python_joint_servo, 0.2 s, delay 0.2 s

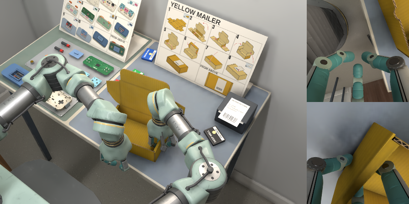R joints 84 23 -87 87 -131 110 109, 538 -94 20, -1 0 -100, -17 99 0, 3, tips 0 -18 144, 6 2 145, -4 2 146. L joints 93 4 -84 113 -127 119 78, 362 -54 108, 5 2 -100, 99 16 5, 16, tips 0 16 146, 13 -8 147, -14 -8 147. Torso joints 292. Base. Camera 24 -425 1015, 52 36 -78, 57 -82 0
right.servo_j([1.468, 0.397, -1.525, 1.517, -2.280, 1.918, 1.897])
right.gripper.move(0.003)
right.move_thumb(0.000, -0.018, 0.144)
right.move_index(0.006, 0.002, 0.145)
right.move_middle(-0.004, 0.002, 0.146)
left.servo_j([1.631, 0.073, -1.464, 1.965, -2.223, 2.079, 1.355])
left.gripper.move(0.016)
left.move_thumb(0.000, 0.016, 0.146)
left.move_index(0.013, -0.008, 0.147)
left.move_middle(-0.014, -0.008, 0.147)
torso.move(0.292)
base.move(0.000, 0.000, 0.000)

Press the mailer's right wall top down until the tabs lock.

right.servo_j([1.470, 0.399, -1.526, 1.523, -2.280, 1.922, 1.899])
right.gripper.move(0.037)
right.move_thumb(0.000, 0.009, 0.128)
right.move_index(-0.029, -0.016, 0.109)
right.move_middle(0.031, -0.018, 0.108)
left.servo_j([1.629, 0.074, -1.463, 1.965, -2.223, 2.078, 1.356])
left.gripper.move(0.017)
left.move_thumb(0.000, 0.016, 0.147)
left.move_index(0.014, -0.008, 0.147)
